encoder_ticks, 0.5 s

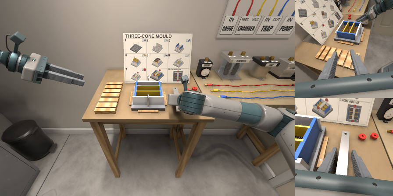R joints 67 38 -74 130 -157 99 81, 656 -159 20, 80 -5 -60, -6 -100 0, 46. L joints 104 75 -92 111 -53 51 -36, 589 281 177, 35 -74 -57, -90 -43 0, 40. Torso joints 583. Base. Head 0 40. Camera 140 2 458, 76 0 -65, 0 -100 0
2815,2476,1210,3524,267,3174,2966,46,3227,2901,999,3315,1440,2627,1633,40,583,0,0,2048,2049,2504

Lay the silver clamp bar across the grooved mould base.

2816,2473,1211,3523,269,3177,2965,17,3227,2901,999,3315,1440,2627,1633,40,583,0,0,2048,2048,2505
